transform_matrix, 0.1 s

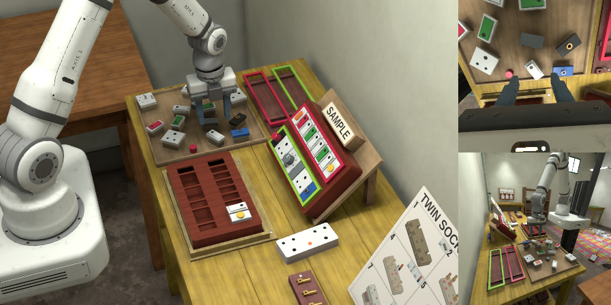R 487 266 87, 0 0 -100, 100 -2 0, 53. Base. Camera 177 -1162 1225, 18 74 -65, 96 -28 -6
matrix: 0.019 1.000 -0.004 0.487 1.000 -0.019 -0.004 0.266 -0.004 -0.004 -1.000 0.087; gripper: 0.053
base: 0.000 0.000 0.000

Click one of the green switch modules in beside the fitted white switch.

matrix: 0.027 1.000 -0.005 0.492 1.000 -0.027 0.008 0.332 0.008 -0.006 -1.000 0.086
